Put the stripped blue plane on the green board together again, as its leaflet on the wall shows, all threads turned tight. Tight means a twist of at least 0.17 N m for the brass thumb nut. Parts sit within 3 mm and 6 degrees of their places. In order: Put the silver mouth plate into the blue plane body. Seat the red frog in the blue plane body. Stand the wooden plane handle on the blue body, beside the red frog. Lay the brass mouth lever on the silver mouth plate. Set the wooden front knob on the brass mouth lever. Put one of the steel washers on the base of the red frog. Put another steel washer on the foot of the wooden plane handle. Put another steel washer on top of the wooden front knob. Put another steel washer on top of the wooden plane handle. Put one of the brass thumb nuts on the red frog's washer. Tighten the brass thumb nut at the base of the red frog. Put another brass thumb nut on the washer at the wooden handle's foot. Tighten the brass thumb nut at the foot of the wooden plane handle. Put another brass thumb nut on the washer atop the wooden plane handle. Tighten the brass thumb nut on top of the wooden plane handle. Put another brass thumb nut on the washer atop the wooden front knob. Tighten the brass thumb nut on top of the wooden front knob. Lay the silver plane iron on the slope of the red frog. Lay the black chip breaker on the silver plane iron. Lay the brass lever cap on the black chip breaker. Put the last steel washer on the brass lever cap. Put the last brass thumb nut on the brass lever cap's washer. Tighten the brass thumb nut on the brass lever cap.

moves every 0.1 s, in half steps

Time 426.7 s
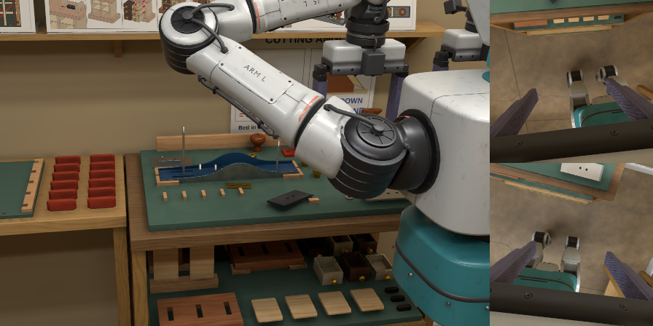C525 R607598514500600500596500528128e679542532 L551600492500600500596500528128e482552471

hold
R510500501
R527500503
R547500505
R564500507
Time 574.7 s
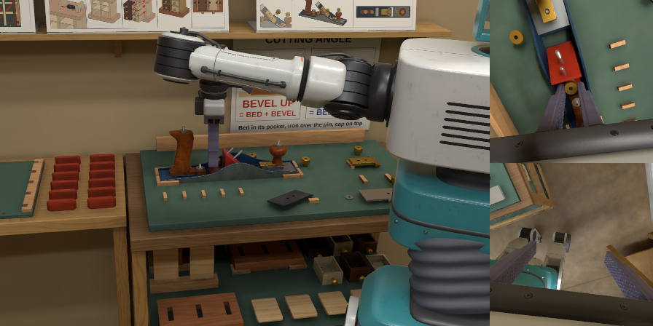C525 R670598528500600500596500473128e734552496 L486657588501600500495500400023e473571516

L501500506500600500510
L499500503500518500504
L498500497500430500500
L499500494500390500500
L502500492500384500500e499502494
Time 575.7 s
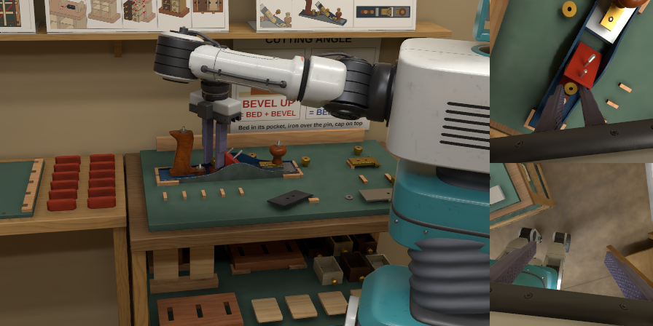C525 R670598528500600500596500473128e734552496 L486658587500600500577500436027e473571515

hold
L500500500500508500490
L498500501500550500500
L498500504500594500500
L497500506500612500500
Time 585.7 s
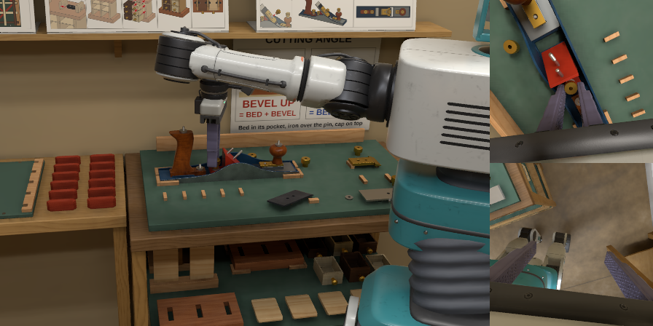C525 R670598528500600500596500473128e734552496 L486658588500600499501499400027e473571517

L499502494500382500500e499500494
L503500494500382500500
L504498495500400500490
L502500499500484500500
L498500504500570500500
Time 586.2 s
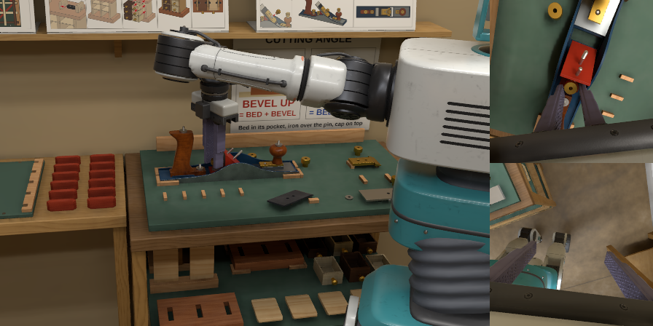C525 R670598528500600500596500473128e734552496 L486658587500600500557500418027e473571516

L497500506500610500500
L498500508500616500500
L500500507500616500500
L501500506502600499504
L501500502500518500500e499506498
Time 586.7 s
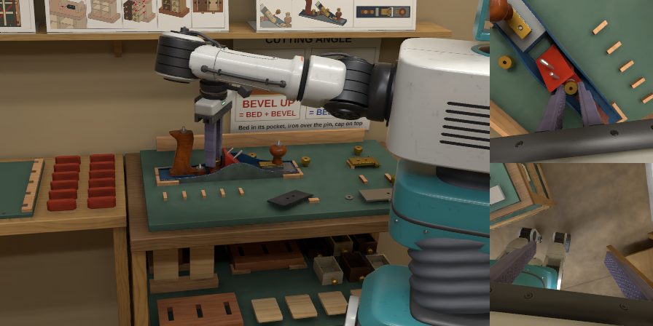C525 R670598528500600500596500473128e734552496 L486658589500600499466500406023e473571517

L498500497500430500500
L500500496500390500500
L501500495500382500500
L502500492500384500500
L503500494500400500490
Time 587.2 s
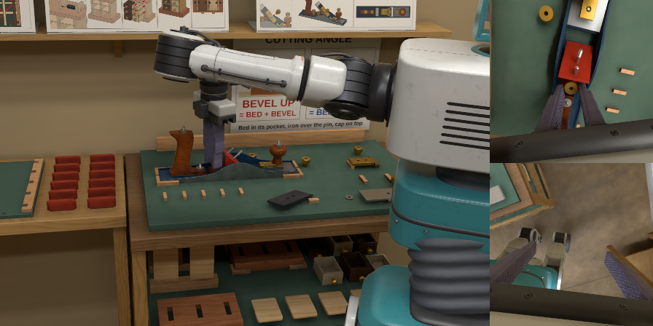C525 R670598528500600500596500473128e734552496 L486658587500600500562500421027e473571516

L502500499500482500500
L498500504500570500500
L497500506500610500500
L500502507500616500500e500512507
L500502507500616500500
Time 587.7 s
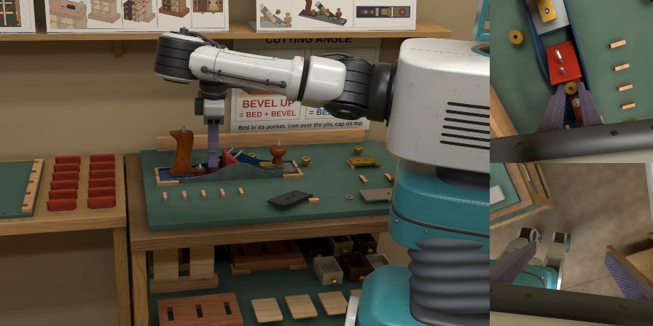C525 R670598528500600500596500473128e734552496 L486658588501600500495500400023e473571516

L501502506500600500504
L501502502500518500500
L498502497500430500500
L499500494500390500500
L500500493501382502500
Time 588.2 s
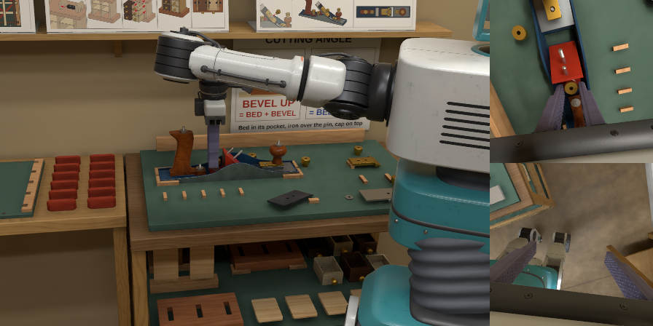C525 R670598528500600500596500473128e734552496 L486658588501600500524500403027e473571516

L503500494501382502500
L504500495500392500500
L502500496499434498500e499506498
L500500500499478498500
L500500500500496500500
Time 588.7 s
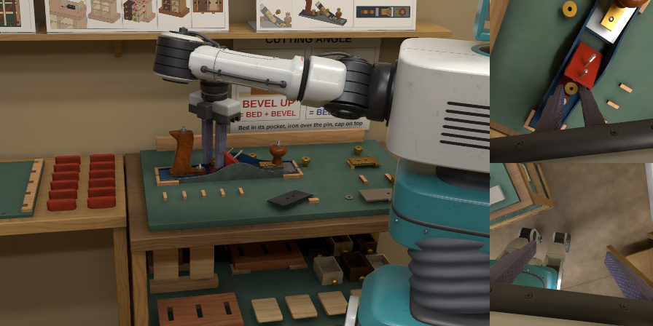C525 R670598528500600500596500473128e734552496 L486658587501600500577500436027e473571515

hold
hold
L498500504500550500490
L497500506500600500500
L499500505500616500500
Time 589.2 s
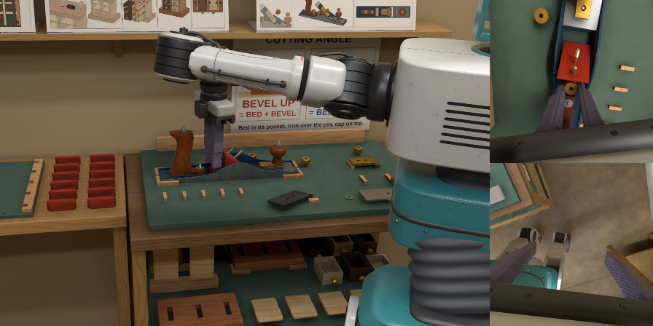C525 R670598528500600500596500473128e734552496 L486658587500600500538500408023e473571516

L499500505500616500500
L500500507500616500500
L500500507500600500504
L499500503500518500500
L498500497500430500500
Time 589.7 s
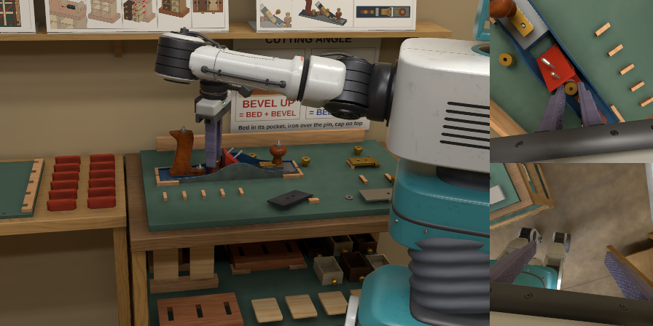C525 R670598528500600500596500473128e735552496 L486658588501600499480499402023e473572517

L499500494501390502500
L500500493501382502500e498498489
L501500495500384500500
L502500496499400498490
L502500499500482500500
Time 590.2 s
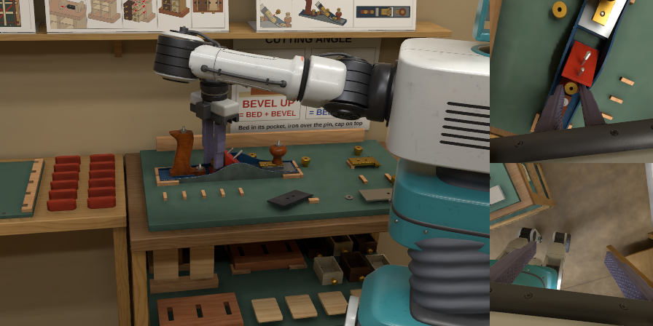C525 R670598528500600500596500473128e734552496 L486658587500600500569500427027e473571516

L499500503500570500500
L497500506500610500500
L498500508500616500500
L500500507500616500500
L501500506500602500510
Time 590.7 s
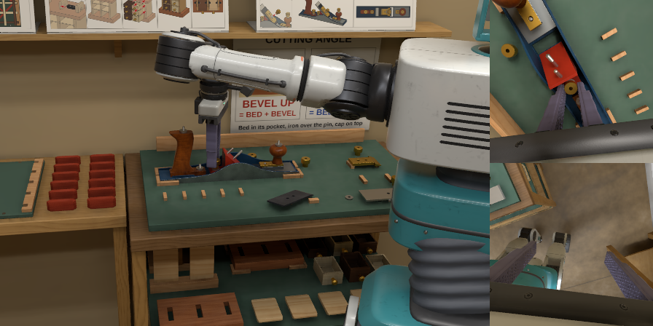C525 R670598528500600500596500473128e734552496 L486658588500600499474500403023e473571517

L501500502500518500505e499506498
L498500497500430500500
L499500494500390500500
L500500493500382500500
L503500494500384500500
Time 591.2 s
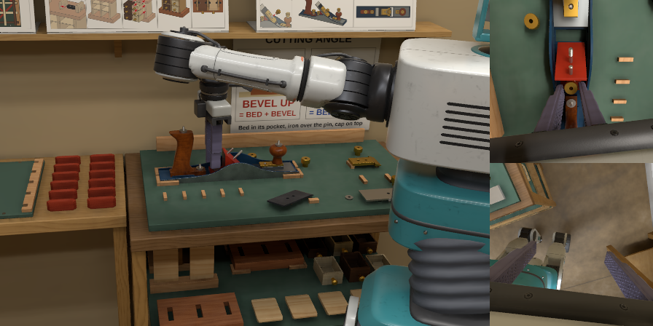C525 R670598528500600500596500473128e734552496 L486658587500600500545500411028e473571516

L504500495500400500489
L502500499500482500500
L498500504500570500500
L497500506500610500500
L498500508500616500500e500512507
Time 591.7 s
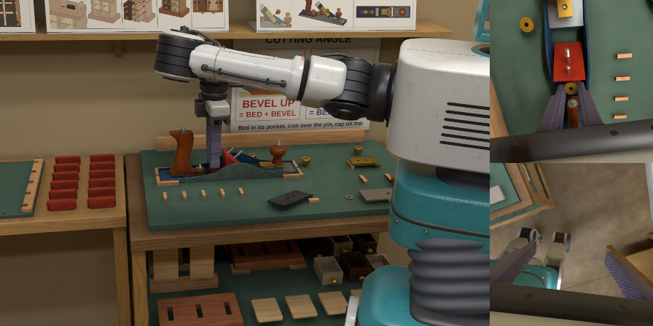C525 R670598528500600500596500473128e734552496 L486658588500600500517500401023e473571516

L500500507500616500500
L501500506500600500510
L499500503500518500504
L499500498500430500500
L500500496500390500500
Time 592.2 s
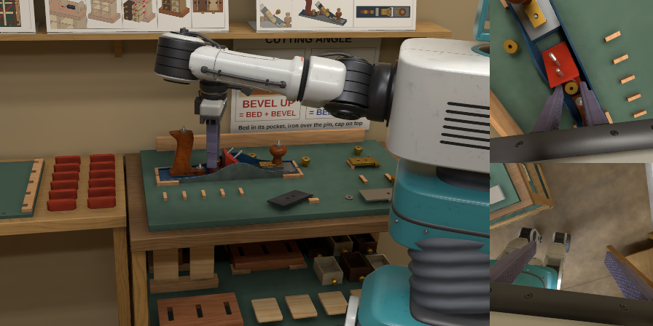C525 R670598528500600500596500473128e734552496 L486658588500600500490500400031e473572517

L500500493500382500500
L502500492500384500500
L503500494500400500490
L502502499498482501500
L498502504500570500500e499510503
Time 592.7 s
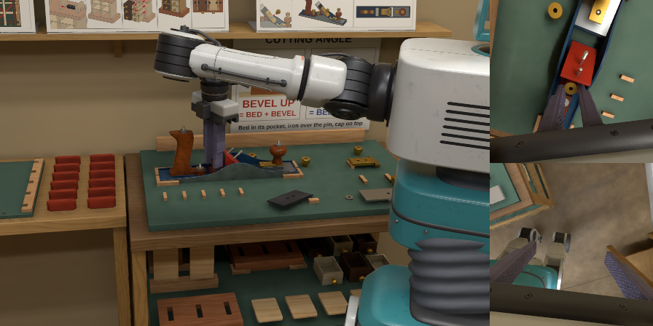C525 R670598528500600500596500473128e734552496 L486658587500600500557500418023e473570516

L497502506500610500500
L498502508500618500500
L500502507500618500500
L500502507500600500510
L499502503500516500505
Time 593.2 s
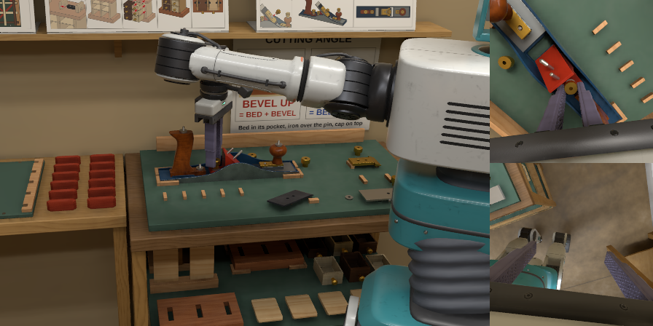C525 R670598528500600500596500473128e734552496 L486658588500600499466499406023e473572517

L498502497502428499500
L500502496500390500500
L501502495500384500500
L503500494500384500500e499502494
L501498495500398500489
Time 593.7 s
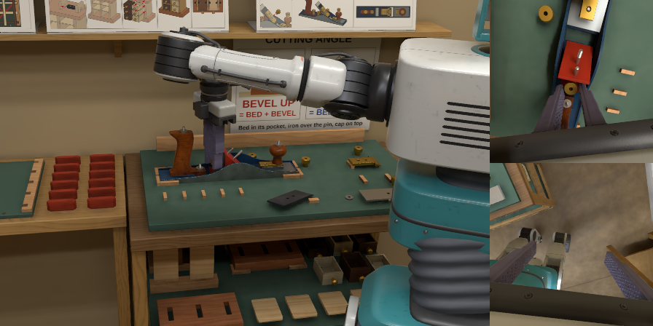C525 R670598528500600500596500473128e734552496 L486658587501600500562500421024e473571516

L500500500500482500500
L498500504500570500500
L497500506500610500500
L497500506500618500500
L500500507500616500500
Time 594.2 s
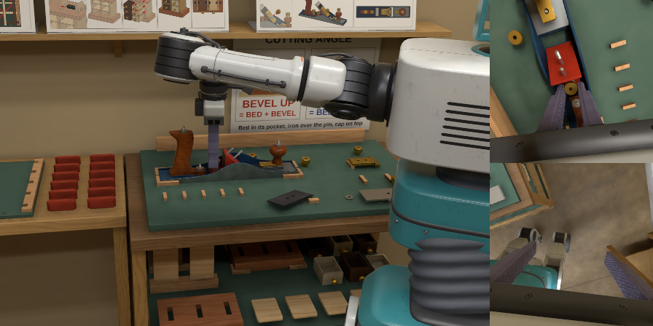C525 R670598528500600500596500473128e734552496 L486658588501600499494499400023e473572517

L500500507500600500510
L499500503500518500504
L498500497501430502500
L499500494501390502500
L499500494500382500500e499502494
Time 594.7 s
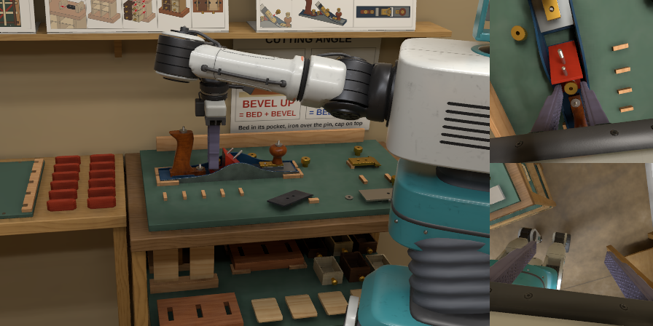C525 R670598528500600500596500473128e734552496 L486658588500600500523500403030e473571517

L503500494500382500500
L504500495500390500500
L502500496500432500500
hold
hold
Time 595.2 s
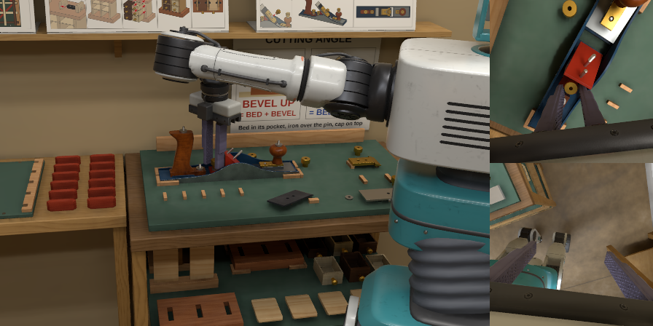C525 R670598528500600500596500473128e734552496 L486658587500600500577500436027e473571515

hold
L499500503500550500490
L499500505500598500500
L497500506500614500500
L497500506500616500500
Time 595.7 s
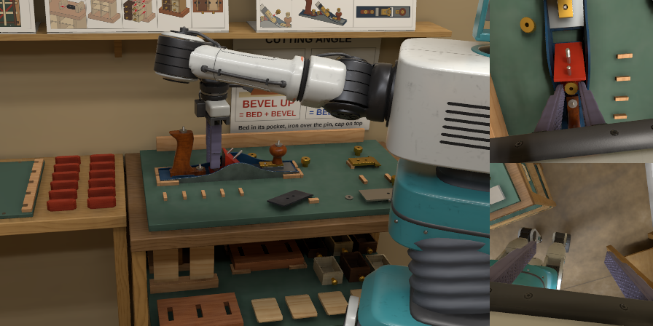C525 R670598528500600500596500473128e734552496 L486658588500600500517500401024e473571516

L500500507500618500500
L501500506500600500504
L499500503500518500500
L498500497500430500500e499502494
L499502494500390500500
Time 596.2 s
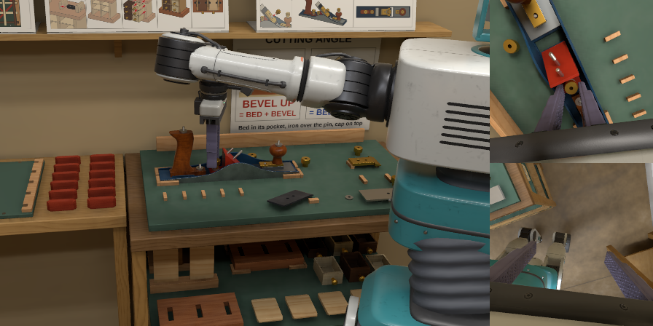C525 R670598528500600500596500473128e734552496 L486658588501600500501500400027e473572517

L500500493500382500500
L503500494500382500500
L504500495500400500490
L502500499498484501500
L498500504498570501500
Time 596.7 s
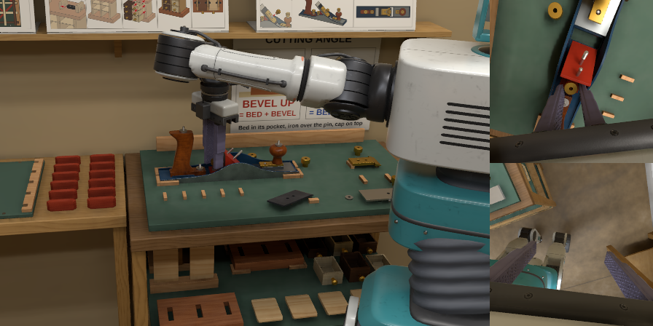C525 R670598528500600500596500473128e734552496 L486658587500600500557500418027e473571516

L497502506500610500500
L499500505502616499500
L500500507502616499500
L500500507500600500505e499508503
L499500503500518500500
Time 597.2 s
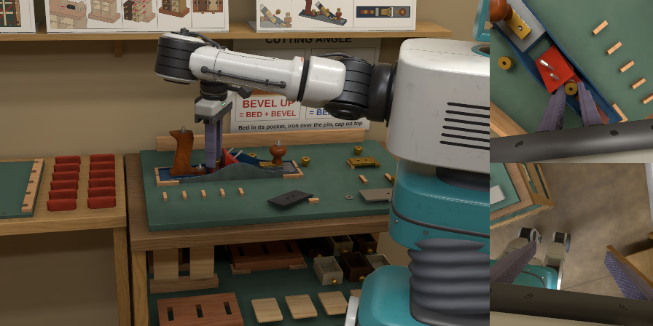C525 R670598528500600500596500473128e734552496 L486658588501600499466499406023e473572517

L498500497501430502500
L499500494501390502500
L500500493500382500500
L501500495500382500500
L504500495500398500489e499502494
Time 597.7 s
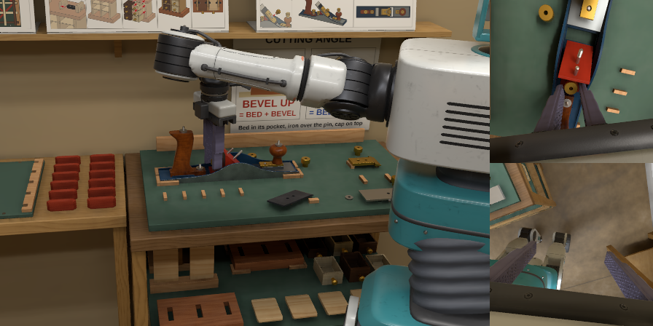C525 R670598528500600500596500473128e734552496 L486658587500600500562500422028e473570516

L502500499500482500500
L498500504500572500500
L497502506499610498500
L498502508500616500500
L500502507500616500500
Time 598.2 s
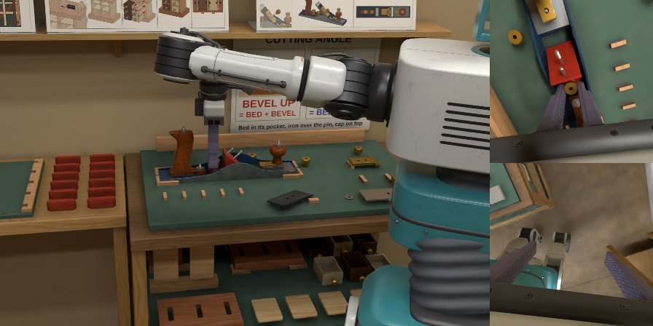C525 R670598528500600500596500473128e734552496 L486658588500600500506500400023e473571517

L501502506500600500504
L501502502500520500500
L499502498500434500500
L500502496500396500500
L501502495501388502500e499502494
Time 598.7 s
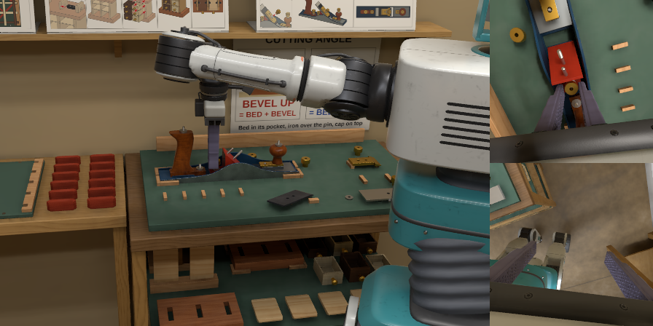C525 R670598528500600500596500473128e734552496 L486659588501600499509499400027e473571517

L504500495501388502500
L505498497500404500485
L502500499499476498500
L499500503500552500500
L499500503500586500500
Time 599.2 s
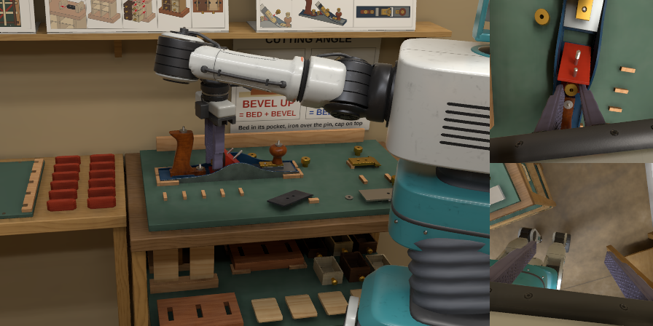C525 R670598528500600500596500473128e734552496 L487658588500600500541500409023e473571516

L499500503500592500500
L499500505500592500500
L500500504500584500500
L499500503500552500500
L499500503500518500500
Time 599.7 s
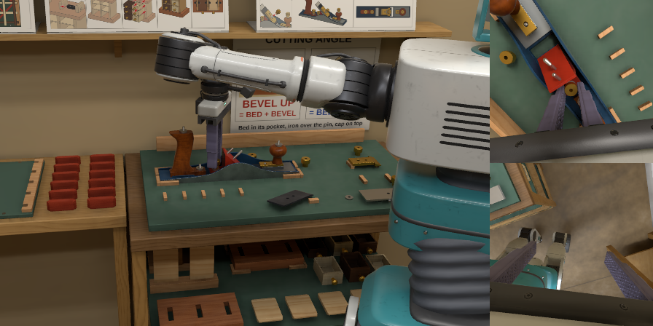C525 R670598528500600500596500473128e734552496 L486658588500600499475500403023e473572517

hold
hold
L499500503500514500500
L499500503500528500510
L499500503500522500505
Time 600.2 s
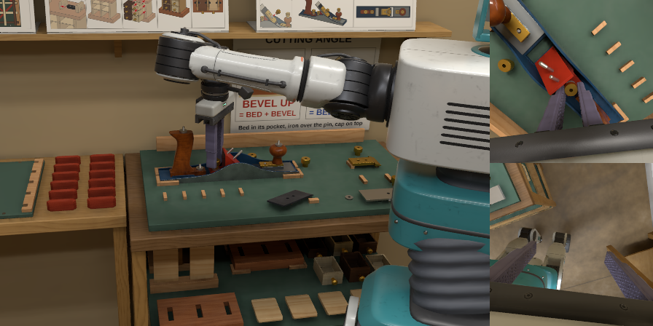C525 R670598528500600500596500473128e734552496 L487658588500600499462500407023e473572517

L499500503500500500500
L500500500500456500500
L501502497500414500500
L500500496500398500500e499500494
L500500496500396500500
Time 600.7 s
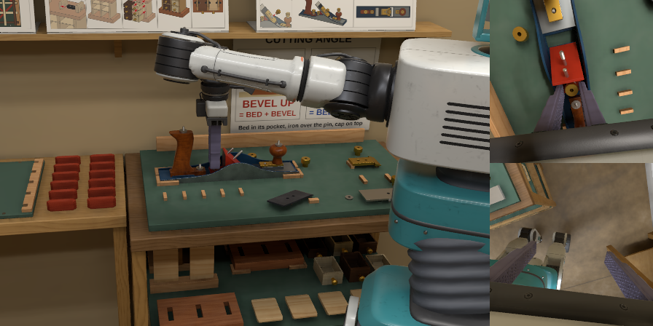C525 R670598528500600500596500473128e734552496 L486658588500600500523500403028e473571517

L500500496500396500500
L501500495500410500484
L502500499500480500500
L499500503500554500500
L499500503500586500500
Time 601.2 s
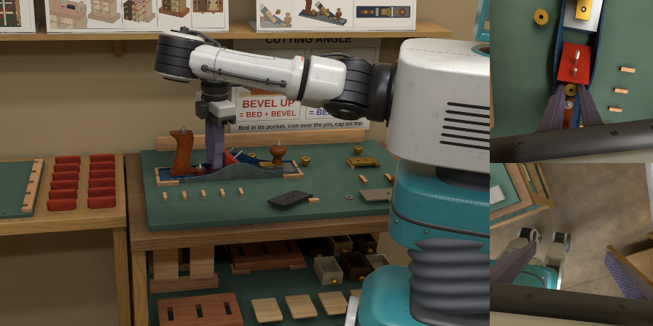C525 R670598528500600500596500473128e734552496 L487658587500600500549500413024e473571516

L498500504500590500500
L500500504500592500500
L500500504500586500500
L499500503500552500500e499510503
L499500503500518500500
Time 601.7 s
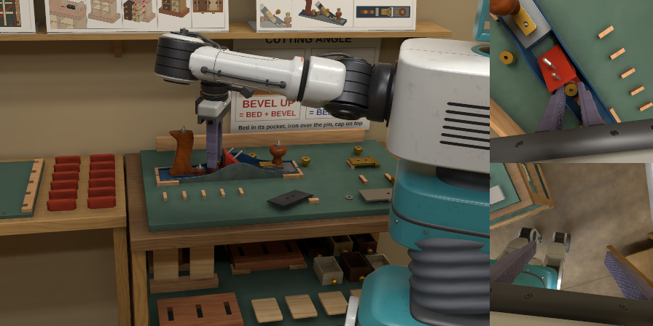C525 R670598528500600500596500473128e734552496 L486658588500600500475500403023e473572517

hold
hold
L499500503500514500500
L499500503500528500510
L499500503500520500505
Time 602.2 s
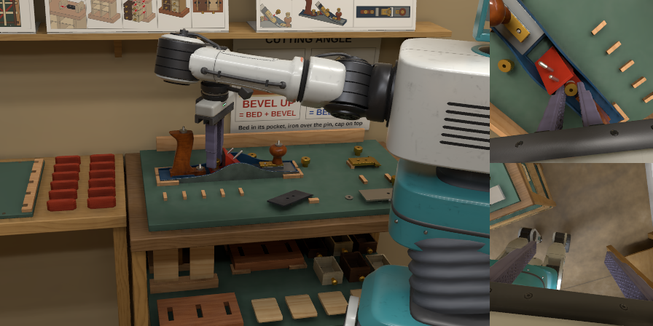C525 R670598528500600500596500473128e734552496 L487658588500600500462500407023e473572517

L498500501500500500500
L499500498500456500500
L499502498500414500500
L501500497500398500500
L501500495500396500500
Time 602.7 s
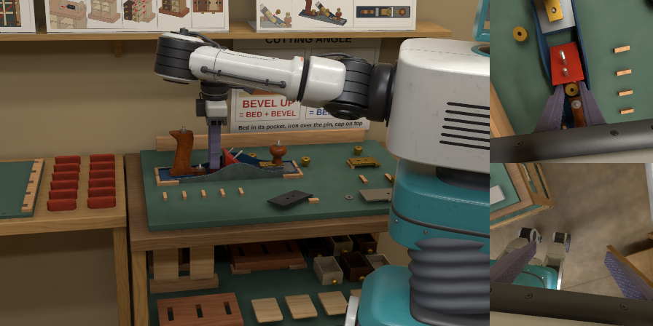C525 R670598528500600500596500473128e734552496 L486658588500600500523500403028e473572517

L501500495500396500500
L501500497500410500484
L500500500500480500500
L499500503499552498500
L499500503500586500500
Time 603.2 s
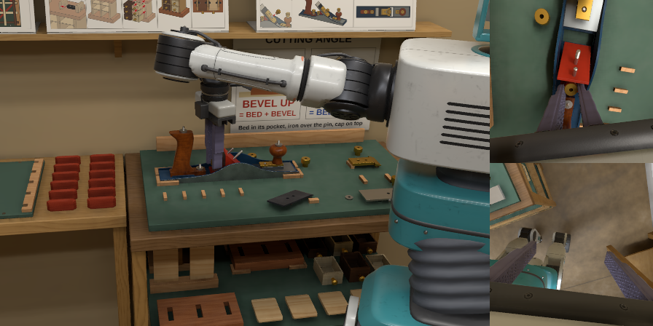C525 R670598528500600500596500473128e734552496 L486658588501600500542500409023e473571516

L500500504500592500500
L500500504500592500500
L500500504500586500500e499510503
L499500503500552500500
L501500502500518500500
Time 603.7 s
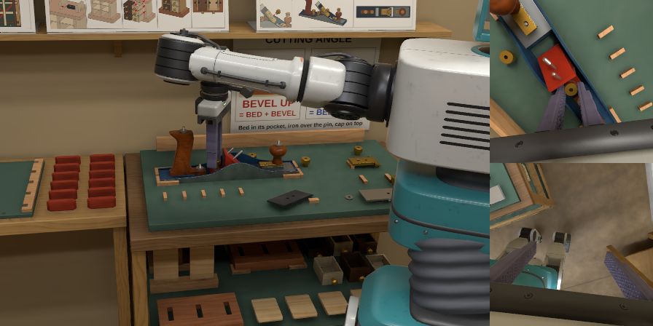C525 R670598528500600500596500473128e734552496 L486658588500600500475500403023e473572517

hold
hold
L501500502500514500500
L501500502500528500510
L501500502500522500505
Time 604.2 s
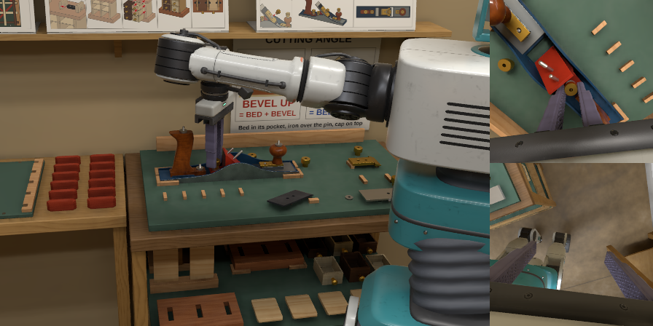C525 R670598528500600500596500473128e734552496 L486658588500600500463500407023e473572517

L500500500500502500500
L500500500500456500500
L499500498500414500500
L500502496500398500500
L499500494500396500500
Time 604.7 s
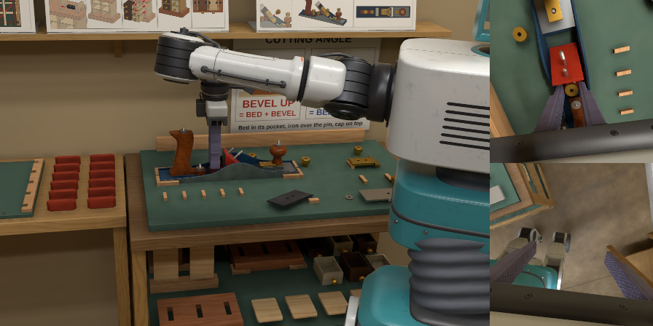C525 R670598528500600500596500473128e734552496 L487659588500600500523500403028e473571517

L500500496500396500500
L501500497500410500484
L502500499498480501500
L499500503498554501500
L498500504500586500500
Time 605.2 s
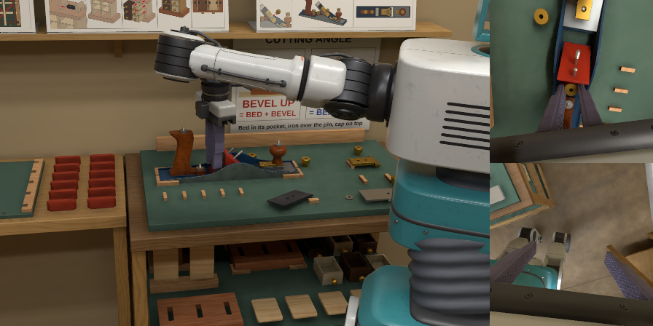C525 R670598528500600500596500473128e734552496 L486658588500600500541500409023e473571517

L498500504499592498500e499510503
L500500504499592498500
L500500504500584500500
L499500503500552500500
hold
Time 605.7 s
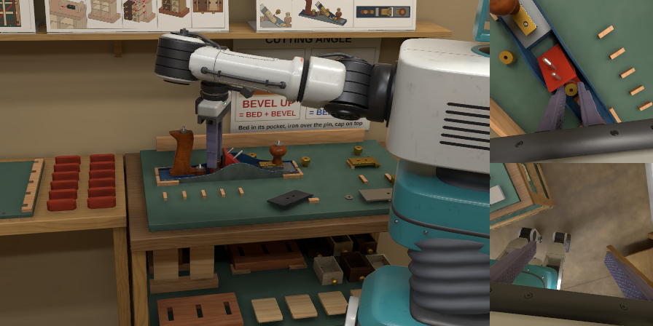C525 R670598528500600500596500473128e734552496 L486658588500600499475499403023e473572517

L498500501500502500500
hold
L498500501500502500500
L499500503500516500500
L499500503500526500510
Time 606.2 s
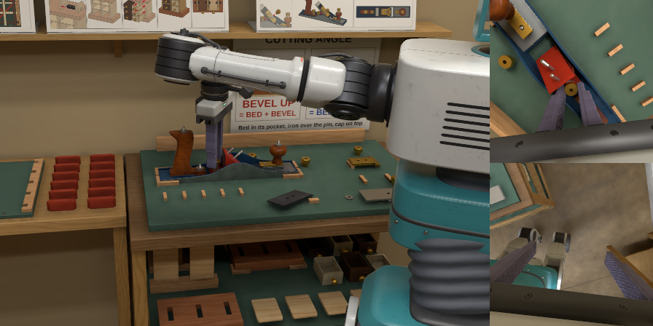C525 R670598528500600500596500473128e734552496 L486658588500600499467499406023e473572517

L499500503500520500505
L498500501500500500500
L500500500500456500500
L500500496500414500500
L500502496500398500500
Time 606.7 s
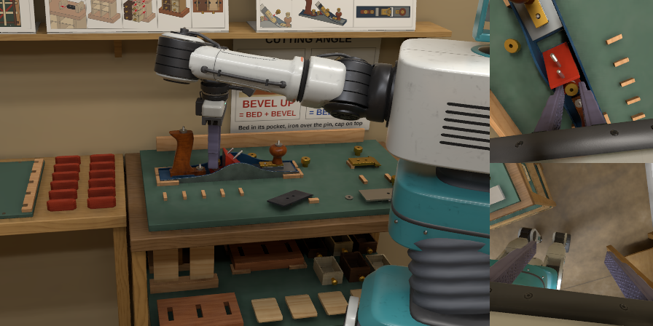C525 R670598528500600500596500473128e734552496 L486658588500600500504500400028e473572517

L500500496500396500500
L501500495500396500500
L502500496500408500485
L500500500500478500500
L499500503499554498500e499508503
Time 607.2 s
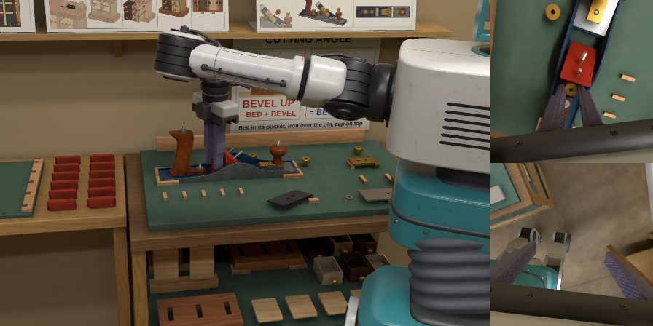C525 R670598528500600500596500473128e734552496 L486659587500600500556500417023e473570516

L498500504499586498500
L500500504500592500500
L500500504500592500500
L500500504500586500500
L499500503500554500500
